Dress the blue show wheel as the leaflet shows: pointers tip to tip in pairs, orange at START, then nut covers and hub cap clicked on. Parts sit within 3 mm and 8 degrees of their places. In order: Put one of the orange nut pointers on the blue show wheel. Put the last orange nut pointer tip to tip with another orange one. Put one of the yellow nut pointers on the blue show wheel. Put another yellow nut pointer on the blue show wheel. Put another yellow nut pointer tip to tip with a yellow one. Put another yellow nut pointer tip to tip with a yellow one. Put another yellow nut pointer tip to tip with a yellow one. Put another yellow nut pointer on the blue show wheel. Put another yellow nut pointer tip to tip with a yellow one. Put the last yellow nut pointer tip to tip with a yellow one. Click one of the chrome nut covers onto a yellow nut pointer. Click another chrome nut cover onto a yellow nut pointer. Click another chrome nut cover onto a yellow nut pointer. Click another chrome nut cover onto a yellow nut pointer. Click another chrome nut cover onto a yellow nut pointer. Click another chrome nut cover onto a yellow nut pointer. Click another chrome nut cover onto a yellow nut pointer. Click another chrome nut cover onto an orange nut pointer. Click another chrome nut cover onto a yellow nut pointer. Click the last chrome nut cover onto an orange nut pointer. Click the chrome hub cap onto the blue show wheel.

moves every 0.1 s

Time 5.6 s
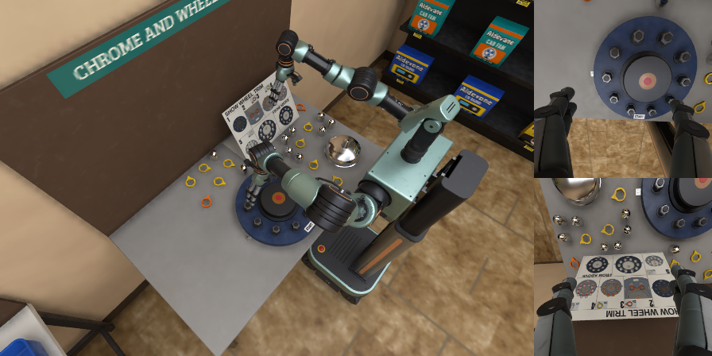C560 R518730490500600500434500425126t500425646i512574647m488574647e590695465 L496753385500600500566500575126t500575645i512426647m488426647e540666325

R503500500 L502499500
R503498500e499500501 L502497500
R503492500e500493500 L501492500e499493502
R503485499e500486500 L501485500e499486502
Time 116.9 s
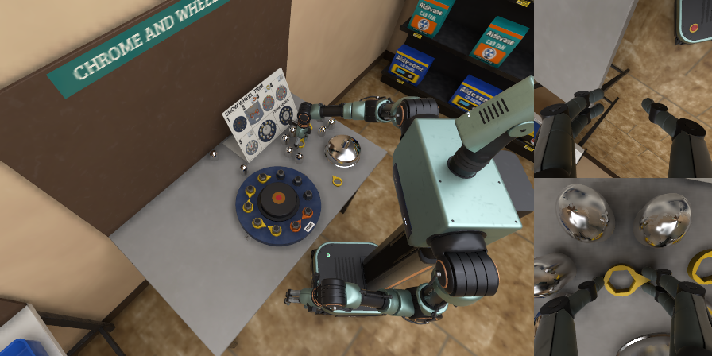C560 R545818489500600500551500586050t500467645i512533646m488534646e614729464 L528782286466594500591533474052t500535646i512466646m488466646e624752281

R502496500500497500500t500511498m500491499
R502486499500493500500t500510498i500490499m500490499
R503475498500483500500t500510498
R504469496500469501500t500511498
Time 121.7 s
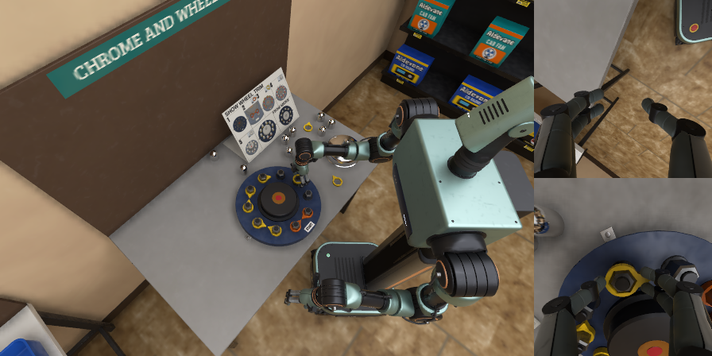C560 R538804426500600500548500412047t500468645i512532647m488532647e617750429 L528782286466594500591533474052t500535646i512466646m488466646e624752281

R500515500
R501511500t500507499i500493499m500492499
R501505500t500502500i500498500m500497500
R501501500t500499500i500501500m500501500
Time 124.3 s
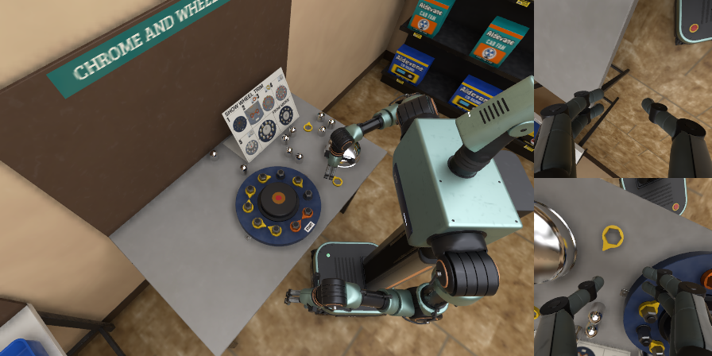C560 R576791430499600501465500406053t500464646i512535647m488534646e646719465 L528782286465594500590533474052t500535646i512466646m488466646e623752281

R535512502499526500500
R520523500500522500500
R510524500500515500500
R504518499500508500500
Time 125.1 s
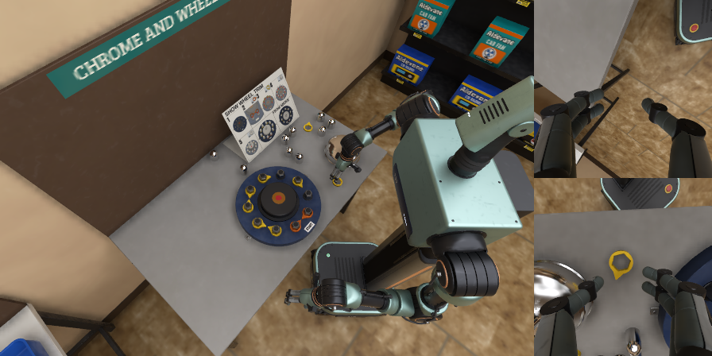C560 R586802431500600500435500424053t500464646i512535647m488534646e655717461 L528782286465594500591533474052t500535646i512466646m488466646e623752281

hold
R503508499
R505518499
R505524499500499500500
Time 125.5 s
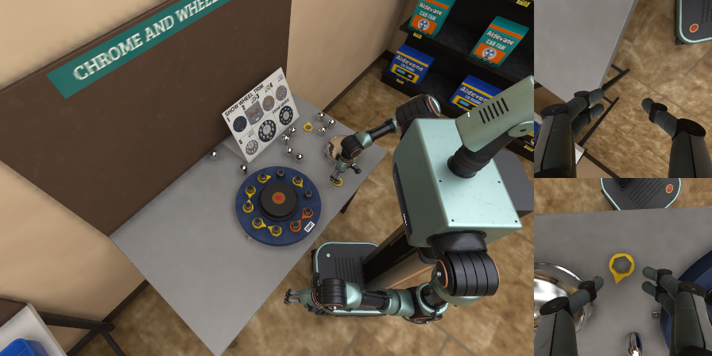C560 R587806431500600500435500424053t500464646i512535647m488534646e658720456 L528782286466594500591533474052t500535646i512466646m488466646e623752281

R504526499
R502523499
R501518499
R500512500
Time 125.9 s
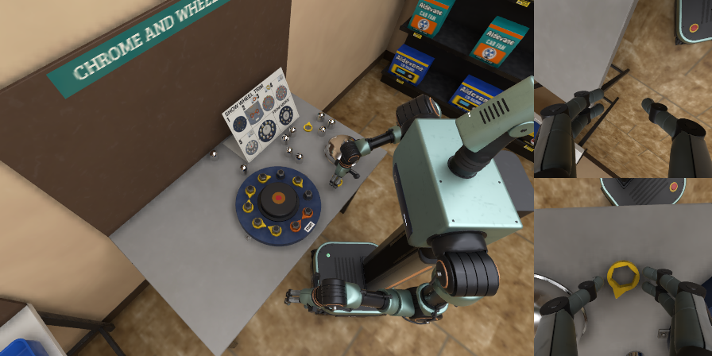C560 R588816431500600500436500423053t500464646i512535647m488534646e660727446 L528782286465594500591533474052t500535646i512466646m488466646e623752281

R501508500t500504500i500496500m500496500
R501504500t500505500i500495500m500495500
Rt500505500i500495500
Rt500505500i500495500m500495500
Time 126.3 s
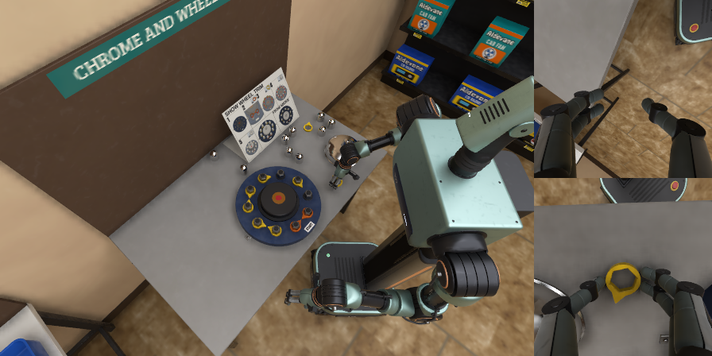C560 R588818431500600500436500423047t500467646i512532646m488531646e660728445 L528782286465594500590533474052t500535646i512466646m488466646e624752281

Rt500506500i500495500m500495500
Rt500501500i500495500m500500501
Rt500505499i500498500m500498500
Rt500509498i500496499m500494499
R500499500t500513496i500494498m500492498
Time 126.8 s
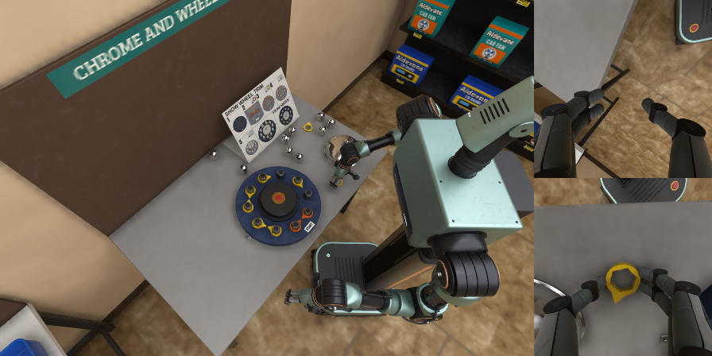C560 R588818431500600500436500423043t500469646i512529646m488529647e660728445 L528782286465594500590533474052t500535646i512466646m488466646e624752281

R500488500t500512497
R498473499t500512497i500491498m500491498
R492457495m500490498
R483448489
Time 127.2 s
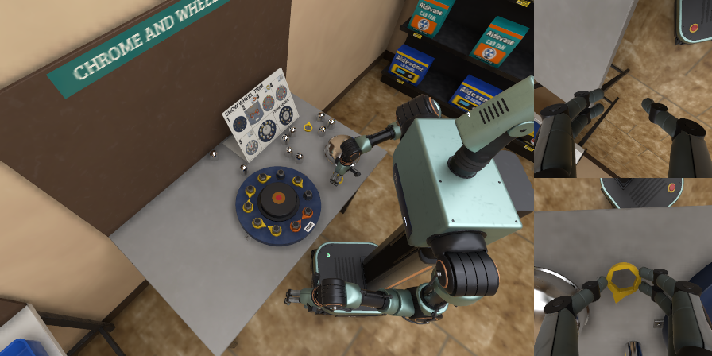C560 R586807430499600500436500423042t500470645i512529646m488529647e658723453 L528781286465594500590533474052t500535646i512466646m488466646e623752281

R469454480
R456466473
R453482471500499500500
R454492471
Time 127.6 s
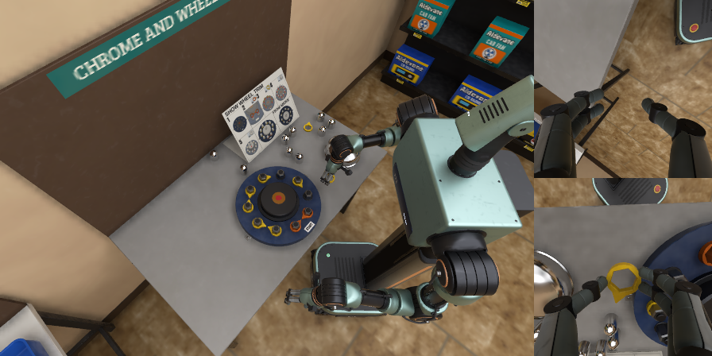C560 R570793421499600500436500423041t500470645i512529646m488529647e648739438 L528781286465594500590533474052t500535646i512466646m488466646e623752282

R456498472
R458500473
R463502477
R476506485
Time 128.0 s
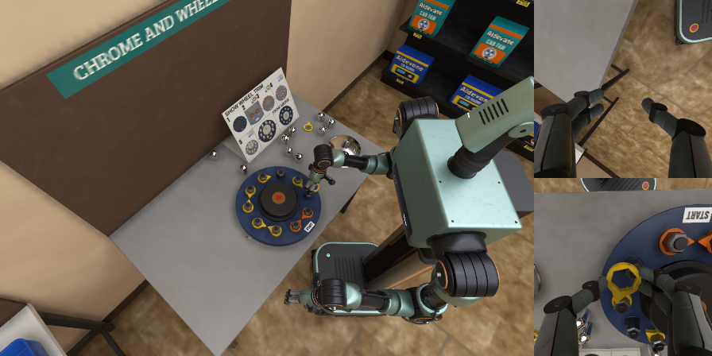C560 R552793409500600500436500423041t500470645i512529646m488529647e630752409 L528782286466594500591533474052t500535646i512466646m488466646e624752282

R488508493500500500500
hold
hold
R501500500
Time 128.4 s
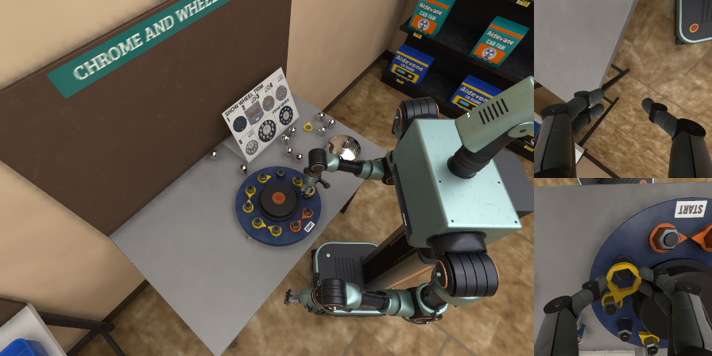C560 R549795407500600500436500423041t500470645i512529646m488529647e626752406 L528782286465594500591533474052t500535646i512466646m488466646e624752281

hold
hold
hold
hold
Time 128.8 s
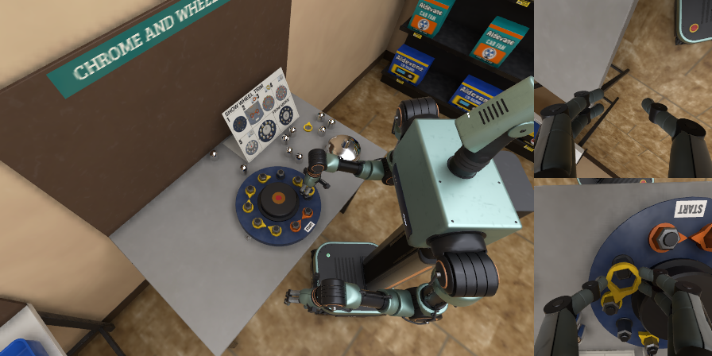C560 R548795407500600500436500423041t500470645i512529646m488529647e626752405 L528782286466594500591533474052t500535646i512466646m488466646e623752281

hold
hold
R502507501
R502515501500499500500
R501516501
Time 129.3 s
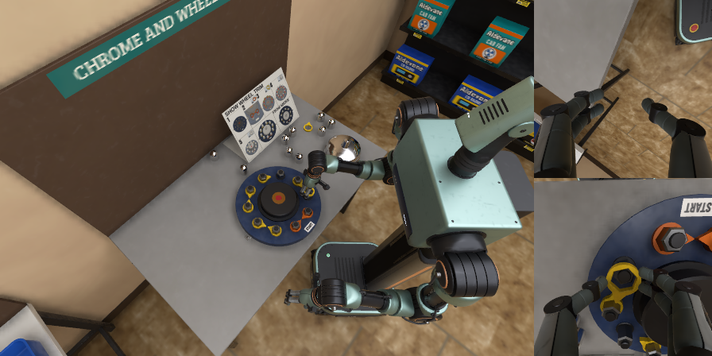C560 R549799407500600500437500422041t500470645i512529646m488529647e627752406 L528782286466594500591533474052t500535646i512466646m488466646e623752281

R501513500
R501514500
R501516500
R501515500
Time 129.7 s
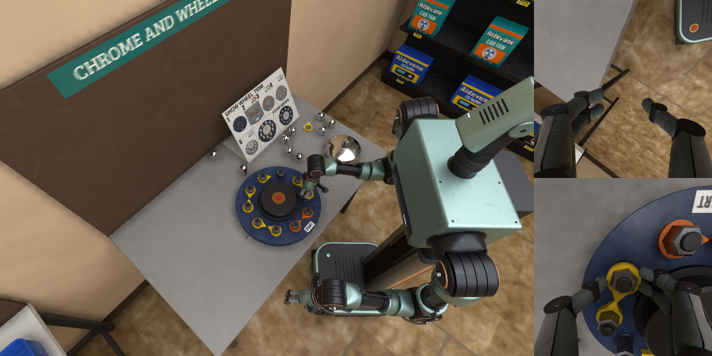C560 R549806407500600500437500422041t500470645i512529646m488529647e628752406 L528782286466594500591533474052t500535646i512466646m488466646e623752281

R501511500t500508498i500494499m500492498
R501506501t500503500i500498500m500497500
Rt500499500i500501500m500501500
Rt500498500i500502500m500502500
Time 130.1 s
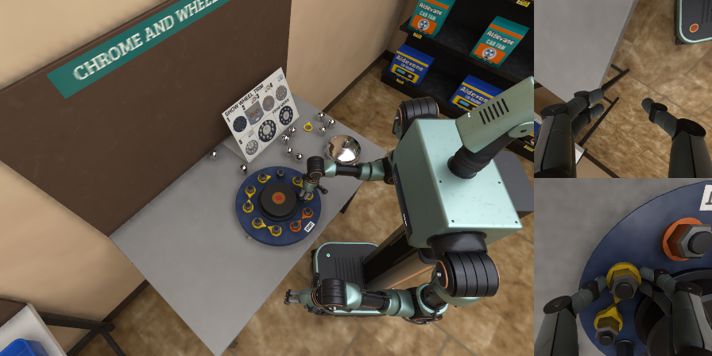C560 R549808407500600500437500422044t500469645i512530646m488530647e628752406 L528782286465594500591533474052t500535646i512466646m488466646e623752281

Rt500497500i500503500m500503500
R501500500t500497500i500503500m500504500
Ri500503500m500503500
Rt500498500i500502500
hold
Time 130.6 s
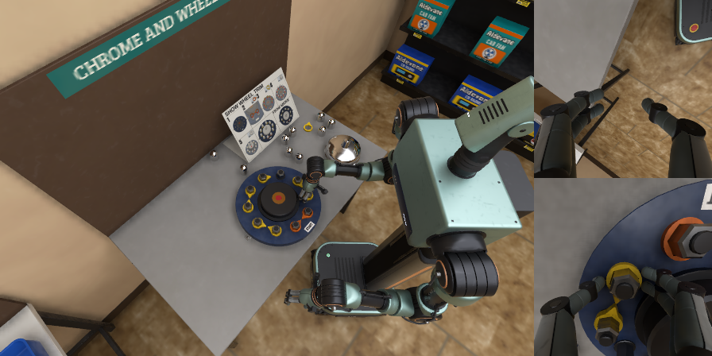C560 R549808407500600500437500422051t500466645i512534646m488534647e628752406 L528782286466594500591533474052t500535646i512466646m488466646e623752281

Rm500501500
Rt500499500
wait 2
R501487500
R501472501
R500457503500503500500
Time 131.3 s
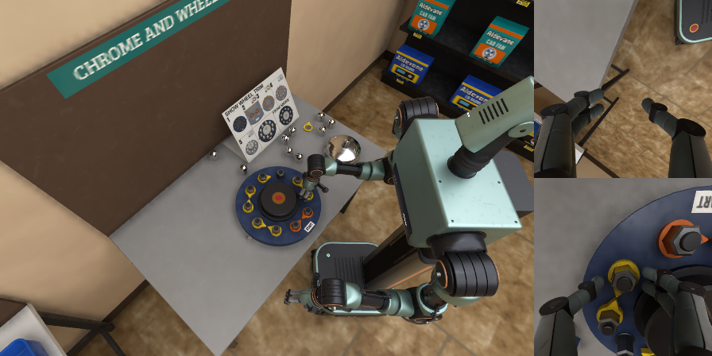C560 R549803407500600500437500422052t500465645i512534646m488534647e628752406 L528782286466594500591533474052t500535646i512466646m488466646e623752281

R499450508500506500500
R494463524500508500500
R489483541500508500500
R487494553500509499500
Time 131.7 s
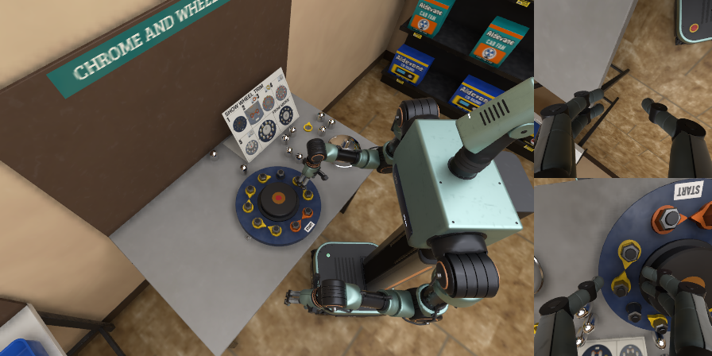C560 R546788417499600500430500429052t500465645i512534646m488534647e622751423 L528782286466594500591533474052t500535646i512466646m488466646e623752281

R487497559500510499500
R489498560500510500500
R492499561500510501500
R495499561500510501500
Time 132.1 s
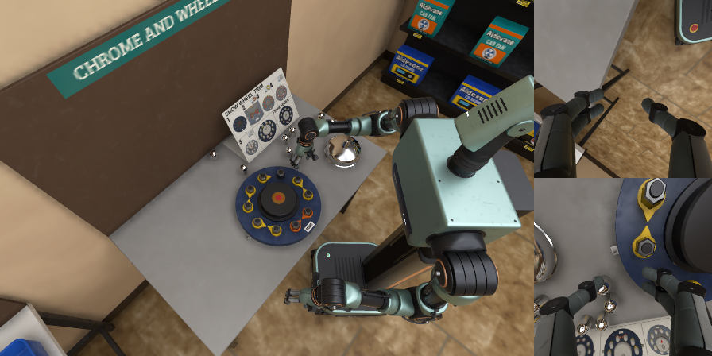C560 R541788443500600501420501440053t500465645i512534646m488534647e619736456 L528782286466594500591533474052t500535646i512466646m488466646e624752281

R499498561500510500500
R503498562500510500500
R506499562500510501500
R510499560500510501500
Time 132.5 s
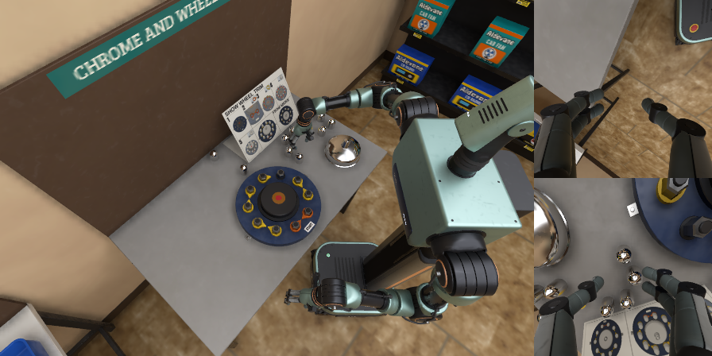C560 R541788470500600500412500453053t500465645i512534646m488534647e619715475 L528782286466594500591533474052t500535646i512466646m488466646e624752281

R515498561500510500500
R519498559500510500500
R522499559500510500500
R523500558500510501500
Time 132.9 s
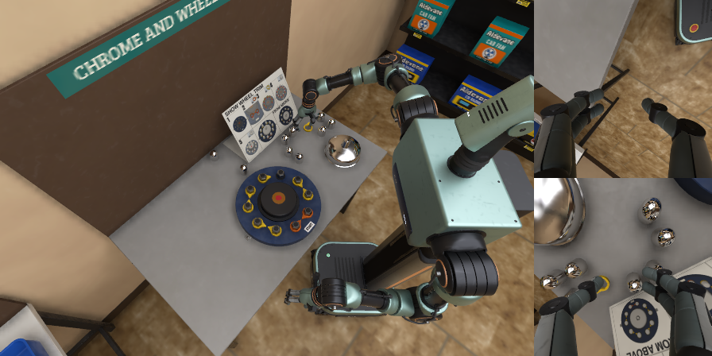C560 R549788496501600500405500467053t500465645i512534646m488534647e618693485 L528782286465594500590533474052t500535646i512466646m488466646e624752281

R523501554501510501500
R519508543501509500500
R511520521500507500500
R506528507500506500500
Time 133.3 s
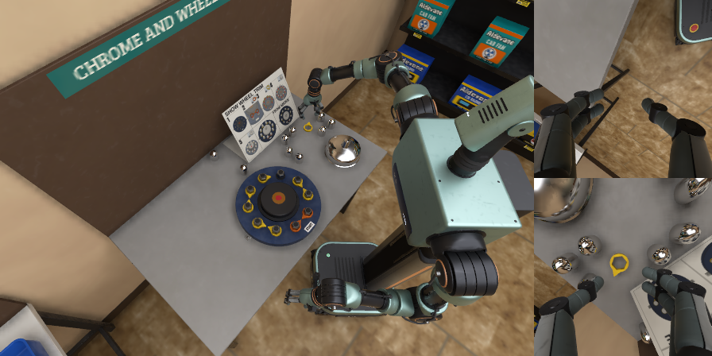C560 R556792514499600500402499480053t500465645i512534646m488534647e619695484 L528782286466594500591533474052t500535646i512466646m488466646e624752281

R503527501501504500500
R501521498501502500500
R500512497
R500504498
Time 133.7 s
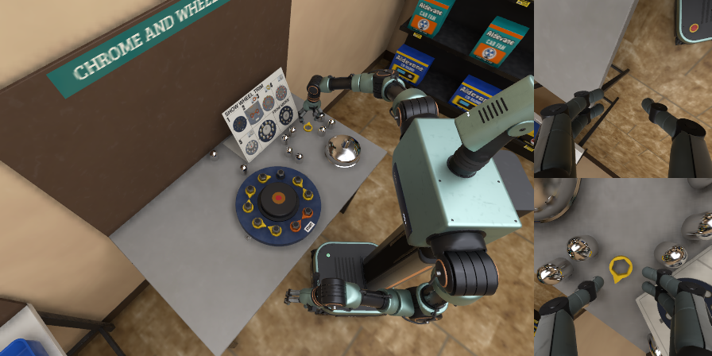C560 R556802515500600500401500484053t500465645i512534646m488534647e619708479 L528782286466594500591533474052t500535646i512466646m488466646e624752281

hold
hold
hold
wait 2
R501498498
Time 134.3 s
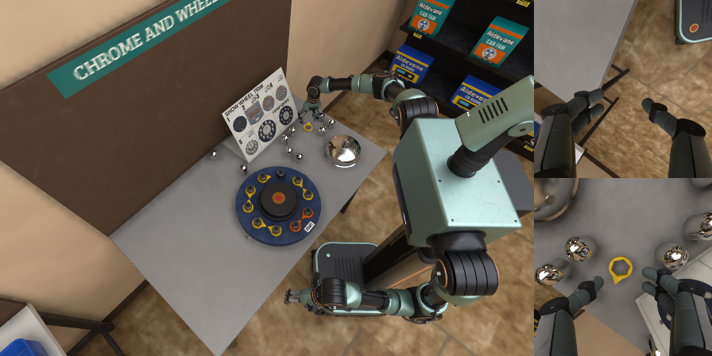C560 R556802515500600500401500484053t500465645i512534646m488534647e618709479 L528782286466594500591533474052t500535646i512466646m488466646e624752281

hold
hold
hold
R502501502500502500500
R504506504500503500500
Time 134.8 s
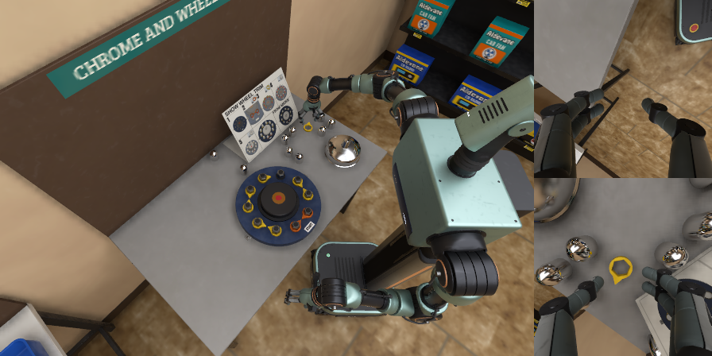C560 R556802515500600500401500485053t500465645i512534646m488534647e618709479 L528782286466594500591533474052t500535646i512466646m488466646e624752281

R504514503500503500500
R503521501
R501526500
R501527499
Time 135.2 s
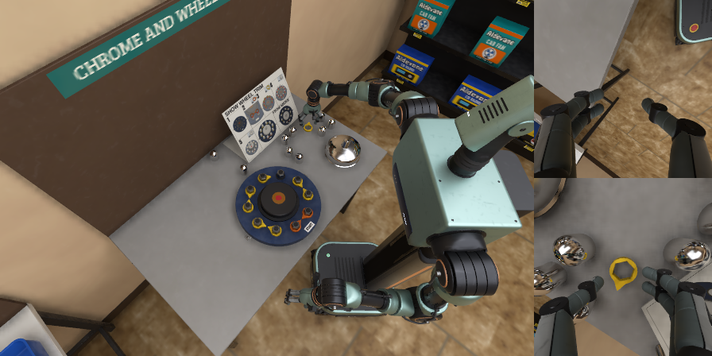C560 R557811516500600500401500488053t500465645i512534646m488534647e615717474 L528782286466594500591533474052t500535646i512466646m488466646e624752281

R501521498
R501513499t500504500i500496500m500496500
R501505500t500505500i500495500m500495500
Rt500505500m500495500
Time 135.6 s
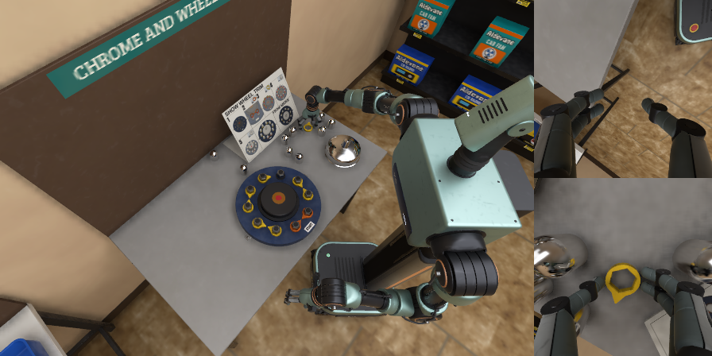C560 R557818516500600500401500488047t500467645i512532646m488532647e611722470 L528782286466594500591533474052t500535646i512466646m488466646e624752281

Rt500505500i500495500m500495500
Rt500500501i500499500m500495500
Rt500504499i500498499m500497499
Rt500508498i500495499m500495499
Rt500512496i500492498m500493498
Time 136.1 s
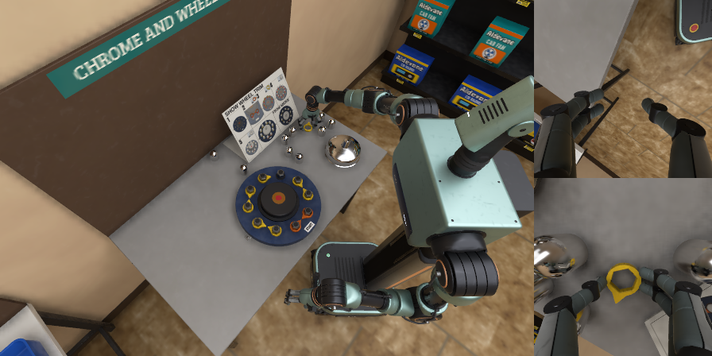C560 R557818516500600500401500488043t500470645i512530646m488530646e611722470 L528782286466594500591533474052t500535646i512466646m488466646e624752281

R501498499t500511497
R501488499500497500500i500491499m500491499
R500475498500493500500
R498463493500484500500
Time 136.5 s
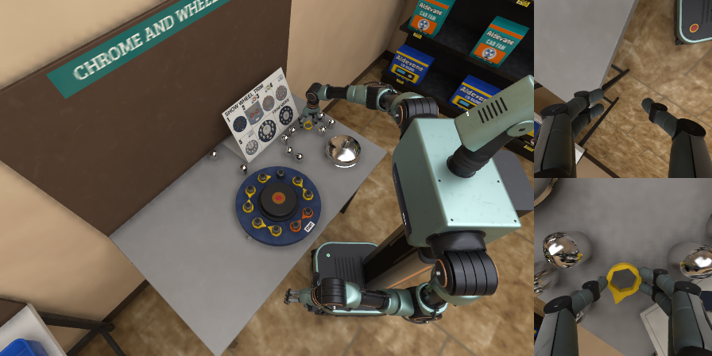C560 R557811516500600500402500480042t500471645i512529647m488530647e614719473 L528782286466594500591533474052t500535646i512466646m488466646e624752281

R494456485500476500500
R489458474500472500500
R484465464499471500500
R480475458499470500500
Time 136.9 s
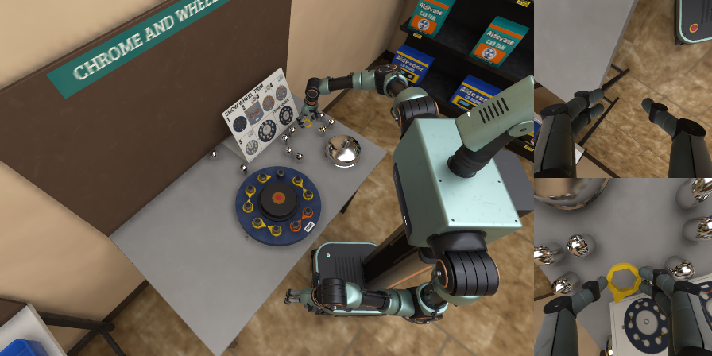C560 R551796504500600501418500442042t500470645i512529647m488529647e620704481 L528782286465594500591533474052t500535646i512466646m488466646e624752281

R478482454499470500500
R478489452499470500500
R478494453500471500500
R477497452500470500500
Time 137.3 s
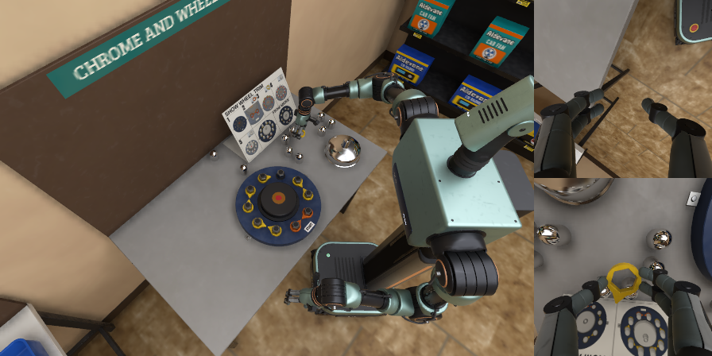C560 R541792484500600500452500412042t500470645i512529647m488530647e618710478 L528781286466594500591533474052t500535646i512466646m488466646e623752281

R477498453500471500500
R477499452500471500500
R477499451500471500500
R477499452500471500500
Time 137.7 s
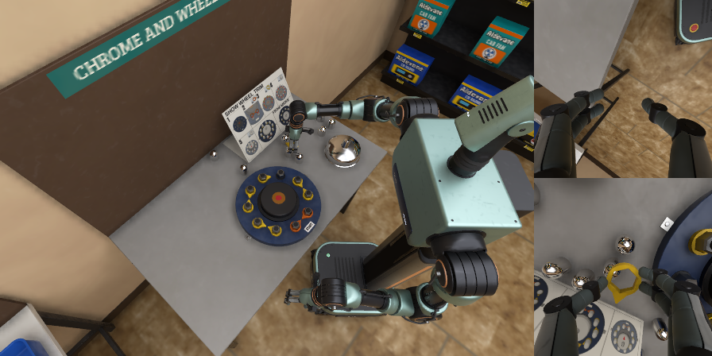C560 R531792464500600500494500400042t500471645i512529647m488530647e612729465 L528782286466594500591533474052t500535646i512466646m488466646e624752281

R477499452500470500500
R477499452500470500500
R478499452500471500500
R481500458500474500500
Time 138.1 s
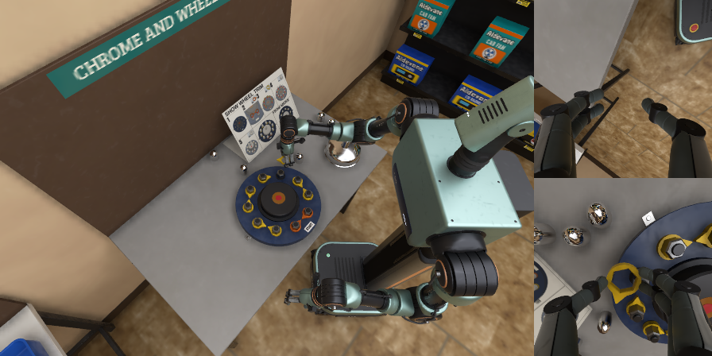C560 R521792443500600500536500407042t500471645i512529647m488530647e601742445 L528782286466594500591533474052t500535646i512466646m488466646e624752282

R484501465500478500500
R490505476500485500500
R495508487500492501500
R499506495500497501500
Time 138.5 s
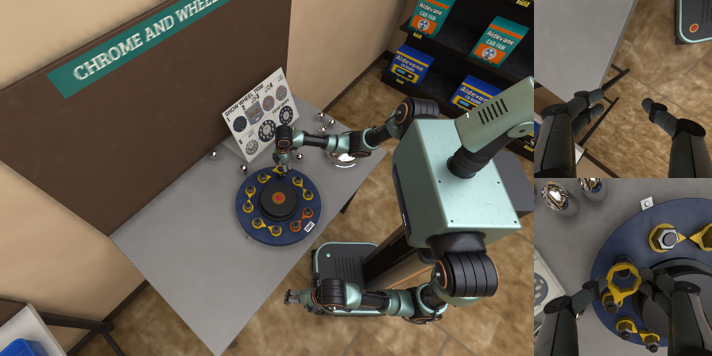C560 R517795435500600500554500416042t500471645i512529647m488530647e596746433 L528782286466594500591533474052t500535646i512466646m488466646e624752281

hold
hold
hold
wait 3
R501500501
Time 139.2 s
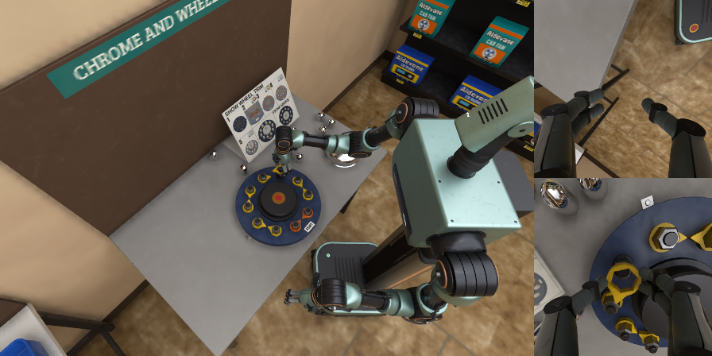C560 R517795435500600500554500416042t500471645i512529647m488530647e596746433 L528782286466594500591533474052t500535646i512466646m488466646e624752281

hold
R501499501
hold
hold
R501507500500499500500
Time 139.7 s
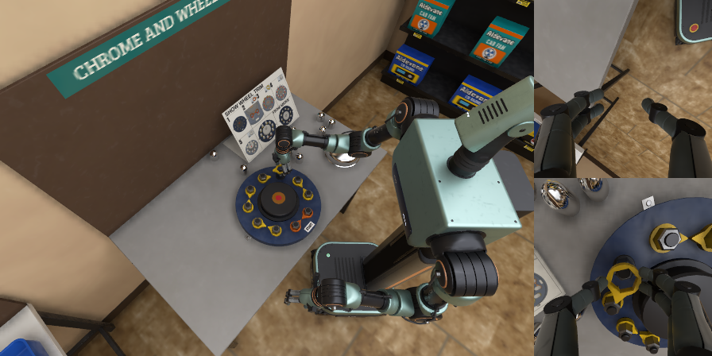C560 R517795435500600500554500416042t500471645i512529647m488530647e596746433 L528782286466594500591533474052t500535646i512466646m488466646e624752281

R501515500
R501517500
R501514499
R501514499
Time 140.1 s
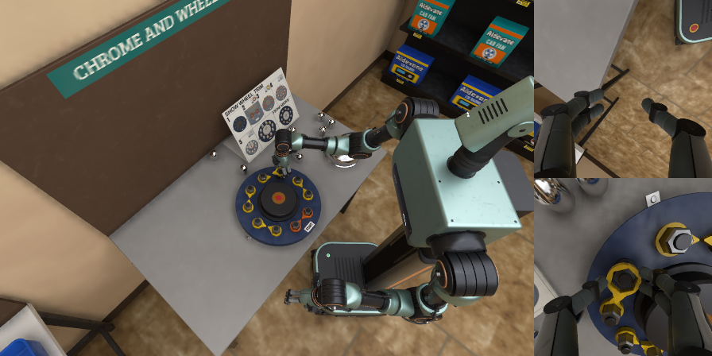C560 R517802435500600499554500416042t500471645i512529647m488530647e596747431 L528782286466594500591533474052t500535646i512466646m488466646e624752281

R501516500
R501515501
R501511500t500507499i500493498m500493498
R501505500t500502500i500498500m500498500
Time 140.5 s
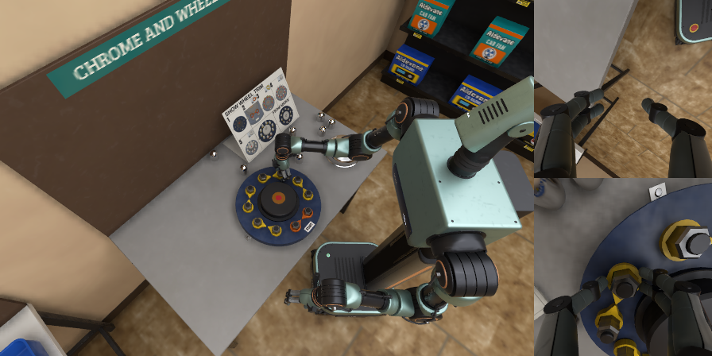C560 R517808435500600500554500416042t500470645i512529647m488530647e596747430 L528782286466594500591533474052t500535646i512466646m488466646e624752281

Rt500499500i500501500m500501500
Rt500498499i500502500m500502500
Rt500497500i500503500m500503500
R501500500t500497500i500504500m500504500
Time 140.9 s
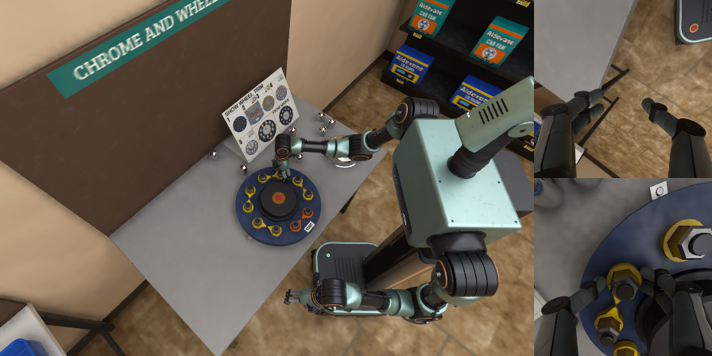C560 R517808435500600500554500416047t500468645i512531647m488532647e596747430 L528782286466594500591533474052t500535646i512466646m488466646e624752281

hold
hold
Rt500499500
Rt500499500
Rt500499500
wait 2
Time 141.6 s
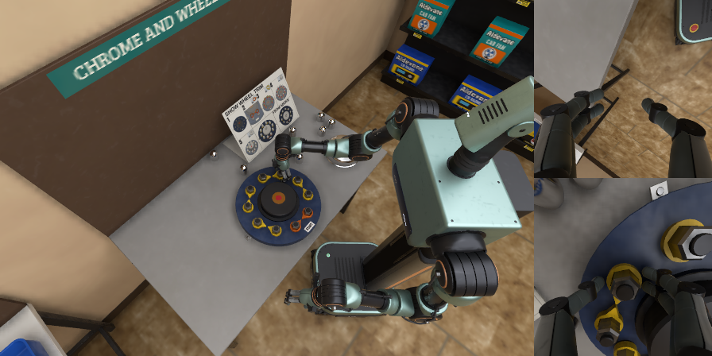C560 R517808435500600500554500416052t500465645i512534647m488535647e596747430 L528782286466594500591533474052t500535646i512466646m488466646e624752281

R501487500
R501474501
R502460504501503500500
R504453511501507500500
